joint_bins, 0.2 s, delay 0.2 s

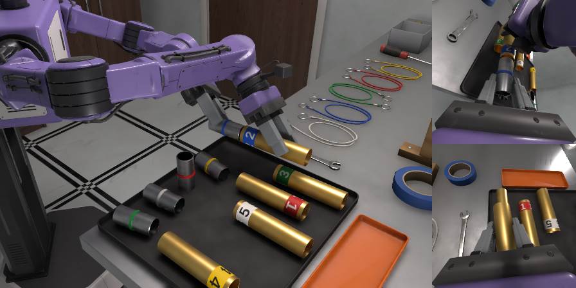R joints 117 58 60 96 26 105 48, 602 -442 90, 36 -60 -71, -72 -67 20, 38. L joints 72 -9 106 75 45 48 42, 491 -317 91, 28 -83 -48, -56 -54 62, 35. Torso joints 595. Camera 322 -1075 553, 17 81 -56, 98 -21 0

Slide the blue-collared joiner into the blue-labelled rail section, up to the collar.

128 128 128 128 128 128 128 75 129 125 129 122 134 127 121 0 128
